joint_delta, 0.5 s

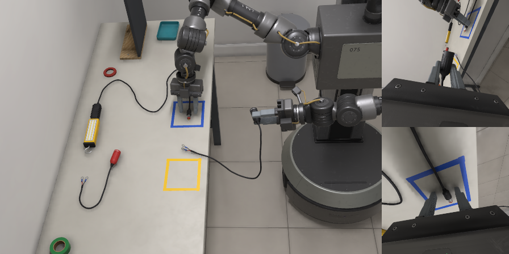R joints 41 125 -45 115 -65 21 106, 260 -654 19, 24 -3 -97, 13 99 0, 44. L joints 102 -19 -100 77 1 -2 -163, 407 -408 133, -4 -99 -16, -3 16 -99, 24. Torso joints 515. Camera 1454 -429 1348, -64 -12 -76, -6 99 -10

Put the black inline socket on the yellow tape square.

R459522668542474602542513 L500500500500500500500476
